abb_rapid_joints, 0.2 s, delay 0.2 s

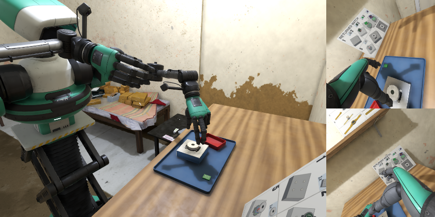R joints 120 27 -84 127 -136 78 -15, 450 116 399, 43 83 -35, 88 -48 -6, 96, tips 15 -12 123, 21 106 124, 4 106 125, -13 107 122, -28 104 102. L joints 32 74 -20 112 82 -61 -8, 500 305 120, 3 0 -100, -83 56 -3, 96, tips 15 12 123, 23 -106 124, 6 -106 125, -9 -40 66, -21 -39 59. Torso joints 222. Base. Camera 851 -250 502, -62 68 -39, 75 66 -3
T_ROB_R: MoveAbsJ [120.0,27.0,-83.8,126.6,-136.2,78.5,-14.9], vmax, fine, tool0;
T_ROB_R: g_MoveTo 96.0;
T_ROB_R: Set_thumb [14.9,-12.0,123.1];
T_ROB_R: Set_index [21.1,105.6,124.2];
T_ROB_R: Set_middle [3.9,106.3,125.3];
T_ROB_R: Set_ring [-12.6,106.7,121.6];
T_ROB_R: Set_little [-28.1,104.3,102.2];
T_ROB_L: MoveAbsJ [31.9,74.0,-20.2,112.3,81.9,-60.7,-7.7], vmax, fine, tool0;
T_ROB_L: g_MoveTo 96.0;
T_ROB_L: Set_thumb [15.1,12.3,123.0];
T_ROB_L: Set_index [23.3,-105.6,124.3];
T_ROB_L: Set_middle [6.2,-106.1,125.3];
T_ROB_L: Set_ring [-9.5,-39.7,66.1];
T_ROB_L: Set_little [-21.4,-39.4,59.4];
Set_torso [222.3];
Set_base [0.0,0.0,0.0];

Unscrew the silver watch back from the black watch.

T_ROB_L: MoveAbsJ [29.9,80.8,-22.1,110.0,90.6,-55.4,-15.2], vmax, fine, tool0;
T_ROB_L: Set_thumb [15.0,12.0,123.1];
T_ROB_L: Set_index [23.1,-105.6,124.3];
T_ROB_L: Set_ring [-9.5,-39.8,66.5];
T_ROB_L: Set_little [-21.1,-38.9,59.7];
Set_base [0.1,0.0,0.0];
